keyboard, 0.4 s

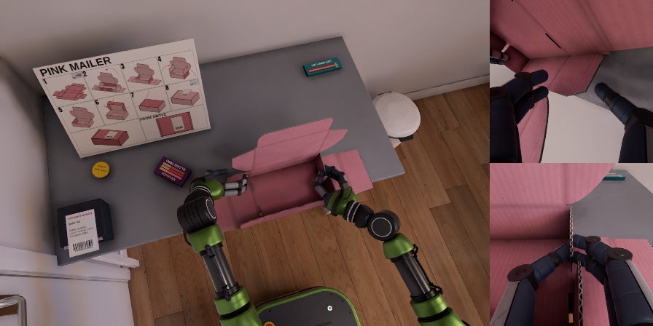R 292 962 332, -22 41 88, 95 -11 29, 0, tips 0 -7 144, 12 8 147, -12 6 146. L 14 952 312, 64 58 51, -77 41 50, 58, tips 0 39 146, 12 -37 147, -12 -37 147. Base. Camera 1770, 5 94 35, 100 -5 0

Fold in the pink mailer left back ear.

L> d17 s36 k6 e6 l5
